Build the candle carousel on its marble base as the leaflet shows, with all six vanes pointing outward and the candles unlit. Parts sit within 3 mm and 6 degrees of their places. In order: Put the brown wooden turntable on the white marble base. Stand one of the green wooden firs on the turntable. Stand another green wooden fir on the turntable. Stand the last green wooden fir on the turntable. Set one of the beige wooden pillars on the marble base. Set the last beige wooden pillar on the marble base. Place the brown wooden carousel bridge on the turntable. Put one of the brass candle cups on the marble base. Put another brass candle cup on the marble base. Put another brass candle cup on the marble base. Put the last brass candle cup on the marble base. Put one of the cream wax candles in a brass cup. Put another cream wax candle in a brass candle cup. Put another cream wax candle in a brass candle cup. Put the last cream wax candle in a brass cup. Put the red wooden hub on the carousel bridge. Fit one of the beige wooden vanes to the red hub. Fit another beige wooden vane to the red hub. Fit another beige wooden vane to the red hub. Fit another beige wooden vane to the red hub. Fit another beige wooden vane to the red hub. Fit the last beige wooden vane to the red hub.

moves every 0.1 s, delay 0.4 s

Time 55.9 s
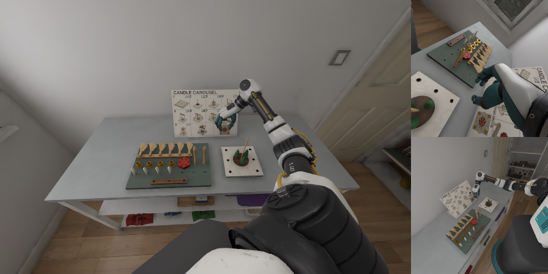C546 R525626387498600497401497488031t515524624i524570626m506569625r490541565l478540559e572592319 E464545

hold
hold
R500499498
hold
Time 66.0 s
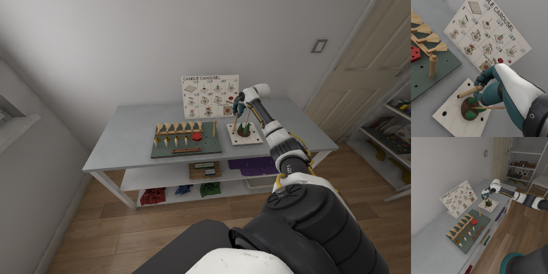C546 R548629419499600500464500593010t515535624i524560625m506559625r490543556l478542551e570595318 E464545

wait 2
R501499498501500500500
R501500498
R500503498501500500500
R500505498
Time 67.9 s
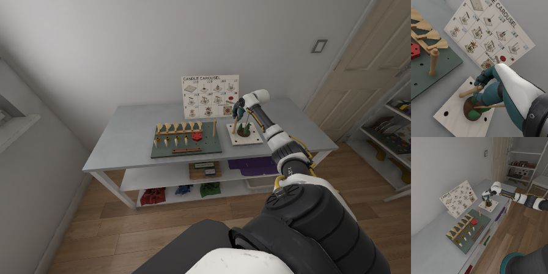C546 R548635418498600501464498593011t515534624i524560625m506560625r490543556l478542551e571597316 E464545

R498476498i500503500m501503500r500498507l500499504
R489470496500497500500r500500504l500499503
R478466493500494500500r500500504l500500502
R463470490500492499500r500500502
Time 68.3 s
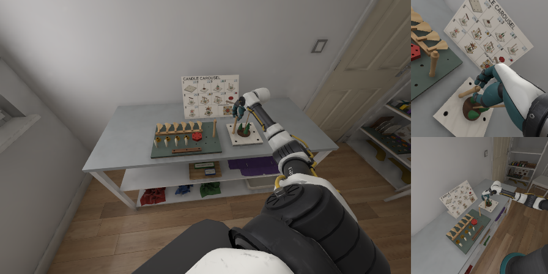C546 R548632418498600501464498593021t514529624i524566625m506565625r490543557l478541551e572596317 E464545

R451479487500490499500r500500502l500500502
R445493486500488499500
R448506487499489499500r500499501l500500502
R459517490499491499500r500499501
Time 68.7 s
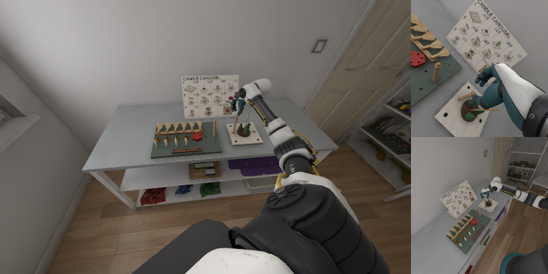C546 R545622417498600501461498592028t514526624i524569625m506568625r490541563l478539556e572593319 E464545

R474523493500494499500r500499501
R487518496500497500500
R496509498
R500503499
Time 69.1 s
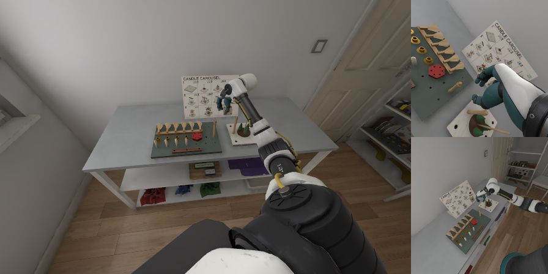C546 R522617412499600500446499584028t514525624i524569625m507568625r490541565l478539559e559599321 E464545

R501501498
R500500498
hold
hold
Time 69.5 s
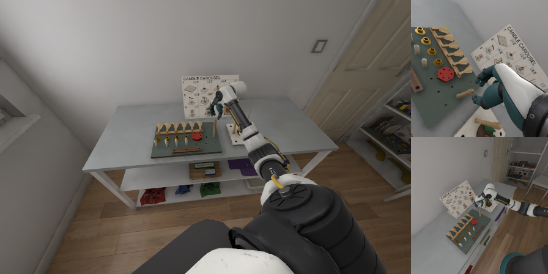C546 R515625410500600500441500581028t514525624i524569625m507568625r490540566l478539559e553604320 E464545

hold
R500507499
R499515499
R499518498
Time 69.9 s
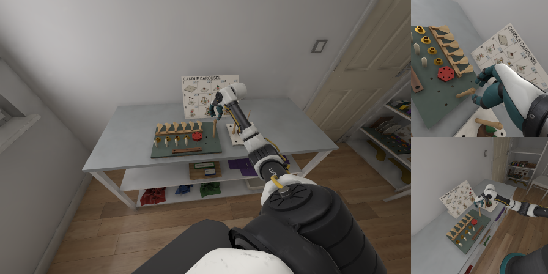C546 R515626410500600500441500581028t514525624i524569625m507568625r490540566l478539559e553604320 E464545

R499513498
R499507498
hold
R500498499
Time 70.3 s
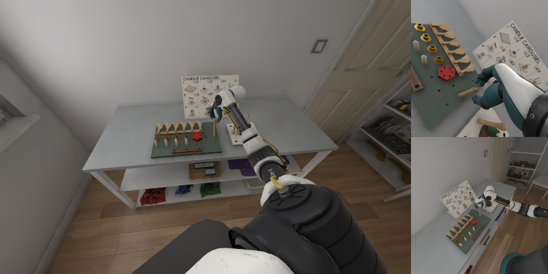C546 R515630410500600500441500581028t514525624i524569625m507568625r490540566l478539559e553605319 E464545

hold
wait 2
R500499499t501511500i500488500m500489500
R500500499501499500500
Rt500503500i499496500m500498500
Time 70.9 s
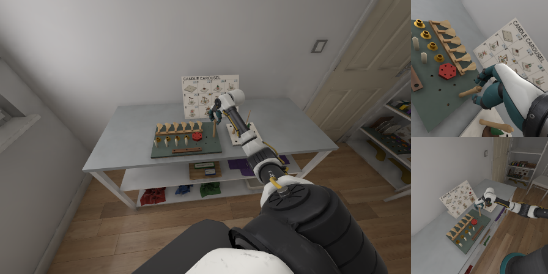C546 R515634410500600500441500581028t514525624i524569625m507568625r490540566l478539559e552607318 E464545

Rt500504499i499498499m500499499r500500499l501500499
Rt501509497i499497498m499498498r500500497l501500497
Rt501511497i499495498m499495498
Rt501509497r500500497
R500496498i499494499r500500497l501500498
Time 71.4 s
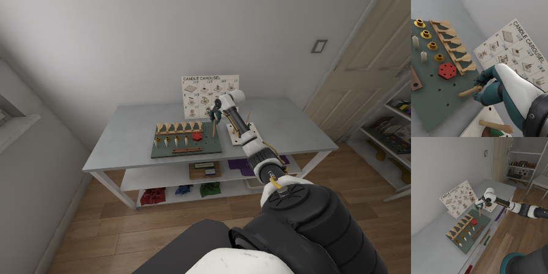C546 R515635410500600501440499580012t515533624i525560626m507559625r490540566l478539559e552607318 E464545

R500487498l501500498
R501477498500502500500i499494498r500500497l500500498
R508467498500508500500r500500497l500500498
R518461497500515500500
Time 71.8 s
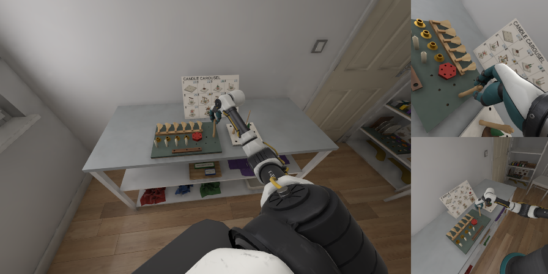C546 R515635410500600501440499580011t515535624i524560625m506560624r490540563l479540557e552607318 E464545

R535459496500524500500t500508498r500501498l500501498
R549462495500531500500
R556468495500533500500
R560474497499533500500r499501499l500501499
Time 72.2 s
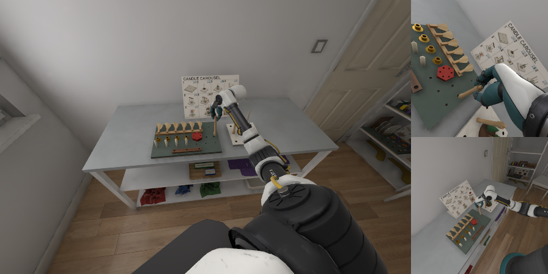C546 R515628410500600500443499582010t515534623i524560625m506560624r491540560l479540554e554605319 E464545

R563481501500534500500
R563489505500535500500
R562499511500534500500r500501499l500501499
R559509515500532500500
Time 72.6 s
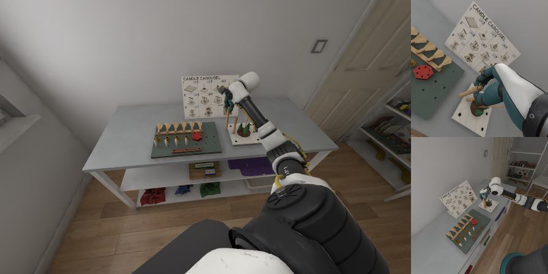C546 R532613409500600501477499597010t515534624i524560625m506560624r491541558l479541552e570596318 E464545

R553524519500528500500
R542536520500522500500
R529541517500513499500
R517539513
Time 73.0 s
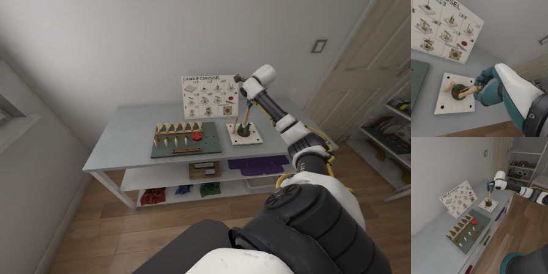C546 R562607412500600501533500594010t515534624i524560625m506560624r490541557l478542551e580586316 E464545

R507527507
R500513501
R498504499
R498502498
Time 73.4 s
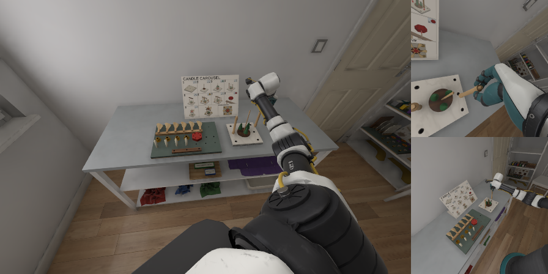C546 R581618419499600500562501579010t514534624i524560625m506560624r490542556l478542551e569591321 E464545

R498500498
hold
hold
hold
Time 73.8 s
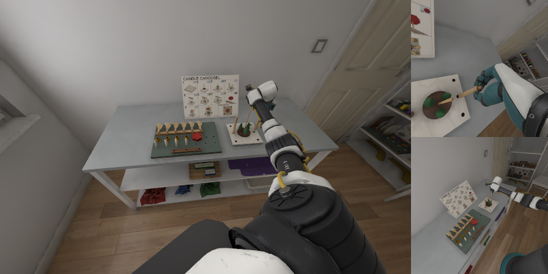C546 R585628422500600500563500578010t514534624i524559625m506560624r490542556l478542551e565593322 E464545

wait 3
R499501497
R498503497501500499500
R498502497
hold
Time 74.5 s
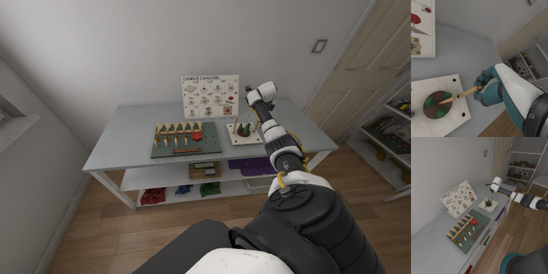C546 R584629423500600500562500578010t514534624i524559625m506560624r490542556l478542551e565593322 E464545

hold
hold
hold
hold
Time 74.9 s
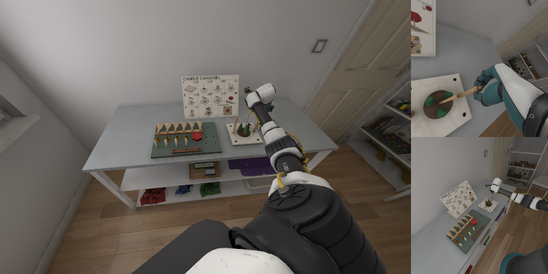C546 R584631422501600501562499578010t514534624i524559625m506560624r490542556l478542551e566594321 E464545

hold
R500498498
R500500499501500499500
R500503499
R500505498
R500505498
R500506498
R499504498
R499502498
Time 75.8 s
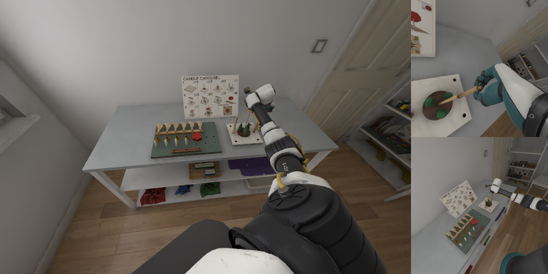C546 R584632422502600502562497578010t514534624i524559625m506560624r490542556l478542551e565595321 E464545

hold
hold
hold
R500497498t500504499i499497499m500498500
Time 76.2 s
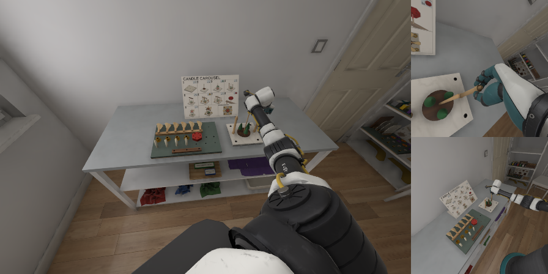C546 R584634422502600502562497578010t514534624i524559625m506560624r490542556l478542551e565596321 E464545

R500496498t501500500i500499500m500499500
Rt500498500i500502500m500502500
R499496498t500496500i500504500m500505500
R499491498t500491500i500510500m500510500r500499502l500499501
R500485498t500491500i500510500r500499506l501498504
R500480498i500506500r500500505l500499503
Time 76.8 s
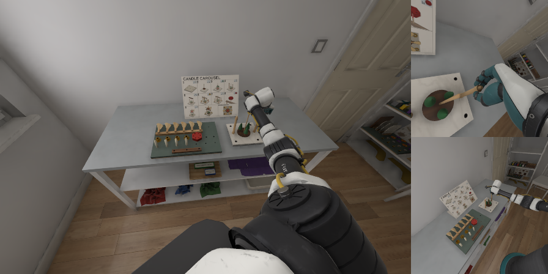C546 R584635422502600502562497578011t514534624i524560625m506560625r490542556l478542551e565596321 E464545

R498476497r500499503l501498505
R490472493500499500500r500500502l500500503
R478470488500497500500r500500502l500500503
R465468483500493500500r500500502l500500502
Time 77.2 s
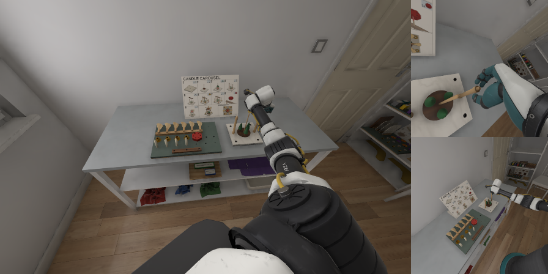C546 R584633422502600502562497578024t515527624i524567625m506567625r490541557l478542552e565595321 E464545

R453471479499490501500r500500502
R445483477499487501500r500500502
R442498476499486500500r500500502l500500501
R441511477499486500500m501501501
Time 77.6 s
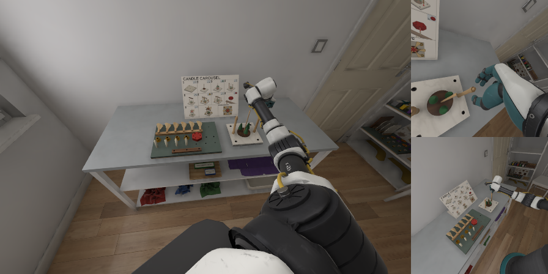C546 R581623421502600502562497579032t514523624i524570625m506570625r490541562l478540557e569593320 E464545

R442519478499486501500
R443522478499484501500l501499501
R444522478499481501500
R445524478499479501500
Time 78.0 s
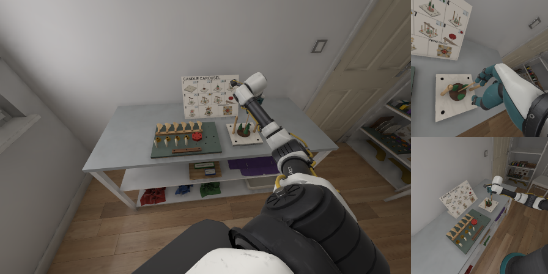C546 R561614413502600502548497588032t514523624i524570625m506570625r490541565l478540558e571597317 E464545

R447526478499479501500
R447529478500483500500
R449530479500488500500
R449531479500491501500
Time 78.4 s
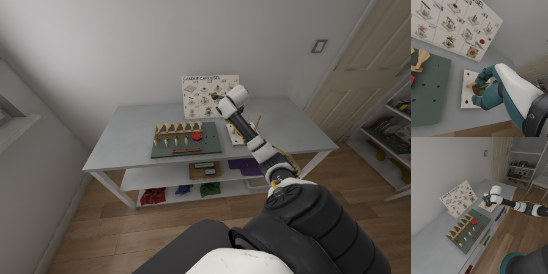C546 R533624402501600501523499597033t514523624i524570625m507571626r490541566l479539560e561609312 E464545

R449532479500493501500
R450533479500495500500
R451531480500496500500
R456527482
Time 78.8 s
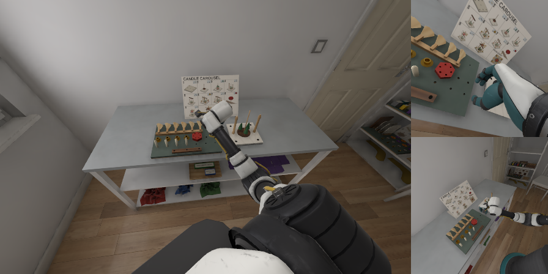C546 R513635394501600501500499600033t514523624i524570625m507571626r490541566l479539560e545622303 E464545

R465522485
R480515491500500500500
R494508496
R500503499
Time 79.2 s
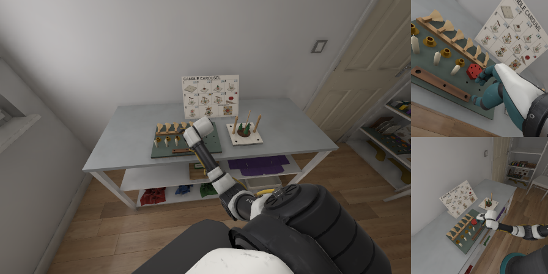C546 R489651384500600500489500599033t514523624i524570625m507571626r490541566l479539560e525629292 E464545

R501502499
hold
hold
hold
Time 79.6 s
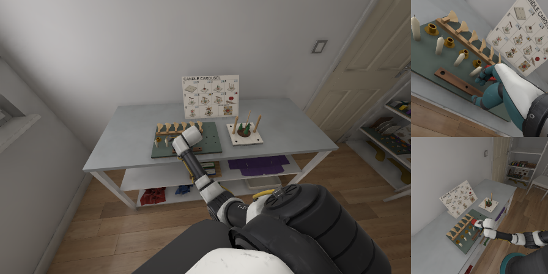C546 R479659381500600500489500599033t514523624i524570625m507571626r490541566l479539560e517630287 E464545

R501503498
R501507498
R501507498
R500504499
R500503499
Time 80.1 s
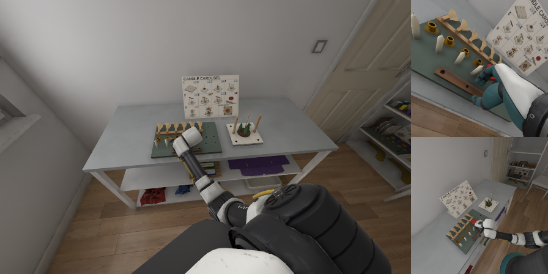C546 R479660381500600500489500599033t514523624i524570625m507571626r490541566l479539560e517630286 E464545

R499501499
hold
hold
R500498499
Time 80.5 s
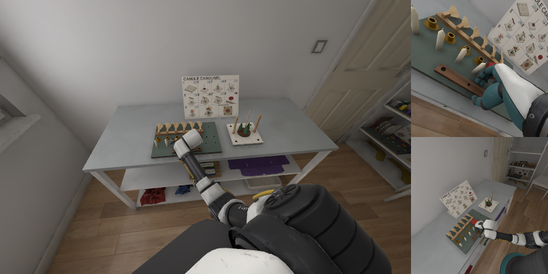C546 R480663380500600500489500599033t514523624i524570625m507571626r490541566l479539560e517631286 E464545

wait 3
Rt501509501i500496501m500494500
Ri500496501
Rt500504500i500495500m500494500
Rt500501499i500496499
Rt500509497i499494498m499495498r500500499l500500499
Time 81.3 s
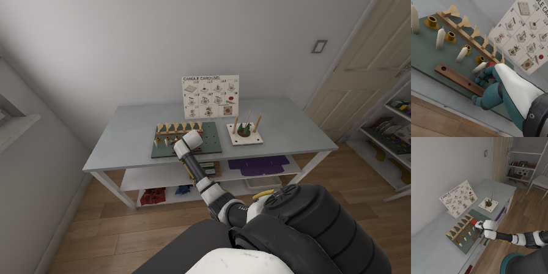C546 R480664380500600500489500599033t514523624i524570625m507571626r490541566l479539560e517631285 E464545

Rt502520494i499491497m499492496r500500497l500500497
Rt503528490i498487496m499488495l501500497
Rt503529488i498486495m500487494r500500497
R499495499t503528489r500500497l501501497
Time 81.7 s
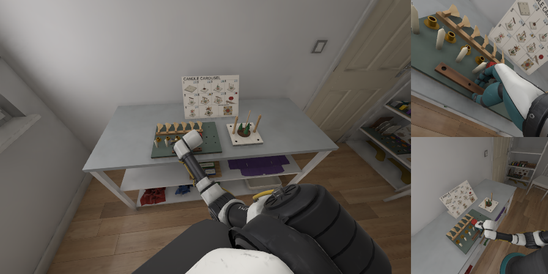C546 R480664380500600500489500599022t515528624i524565625m507565626r490541566l479539560e517631285 E464545

R500490499t503526490i498486496
R506482502r500500497l500500498
R518474506t502524491i498487496m499488495r500500497l500500498
R530464510t502523492i498488496m499489496l500500498
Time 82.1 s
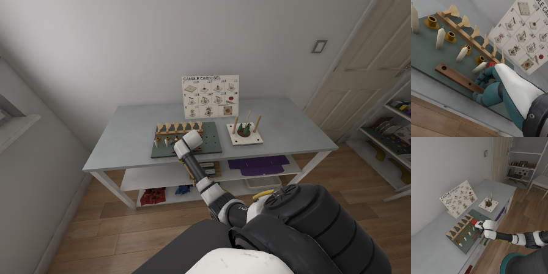C546 R480664380500600500489500599018t515531624i524564625m507565625r490540562l479539557e517631285 E464545

R538456514t502521493i498489497m499490496r500501498l500501498
R542452516t502520493i499490497m499491496
R543452517t502519493r499501498l500501499
R544454518t502518494m499491497r499501499l500501499
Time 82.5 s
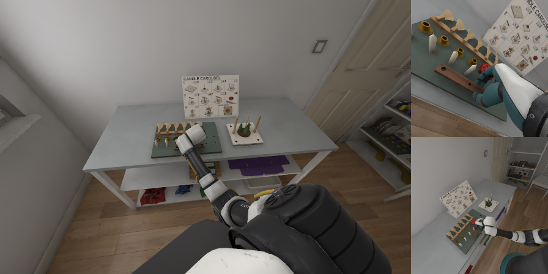C546 R485655383500600500489500599018t515531624i524564625m507564625r491540559l479540554e520630288 E464545

R545456519
R548459520t502520494r500502499l500501499
R550461520m500490496
R552468521
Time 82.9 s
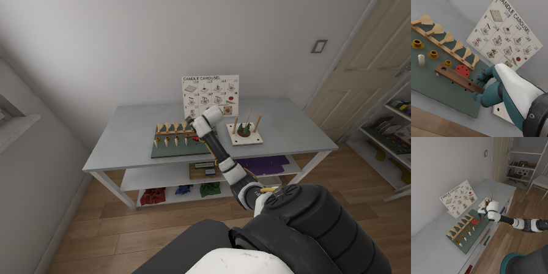C546 R503636390500600500489500599019t515531624i524564625m506565625r490541557l479541552e537625301 E464545

R555475523
R558482524t502518494m500491496
R558488525
R559491526
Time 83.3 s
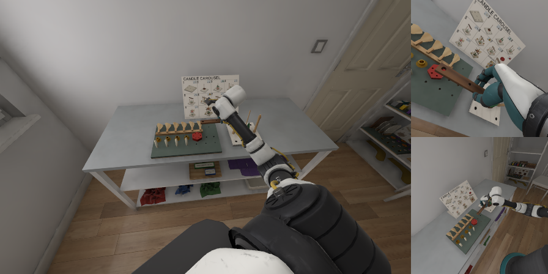C546 R524619399500600500489500599019t515531624i524564625m506565625r490543556l478542551e561609312 E464545

R559494527t502517494i498491497m499492497
R554496524
R545498520
R530500513t502519493i499490497m499491496
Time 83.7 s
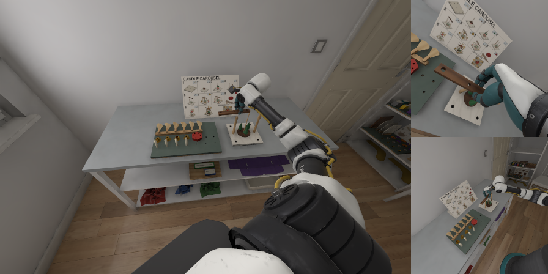C546 R549613411500600500489500599019t515531624i524564625m507565625r490543556l478542551e581589314 E464545

R512503504t502521493i499489497m500490496
R501504499t502522492
R498503497t502523492i498488496
R499501498
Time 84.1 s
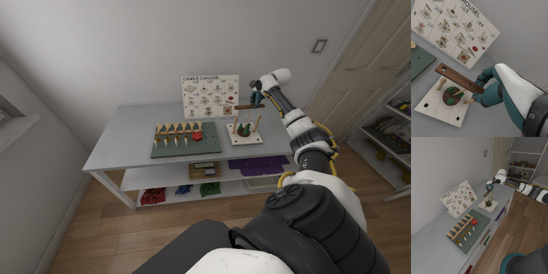C546 R571612421499600500489500599019t515531624i523564625m506564625r490543556l478542551e581582317 E464545

hold
hold
Rt503522493i499489497m499490496
hold
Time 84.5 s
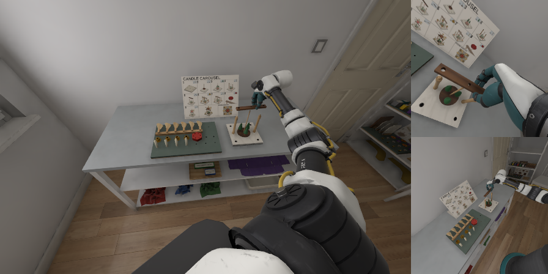C546 R573614421500600500489500599019t515531624i524564625m507564625r490543556l478542551e580583318 E464545

hold
Rt502520493i498490496m499491496
hold
Rt502518494i498491497m499492497
Rt502519493i499490497
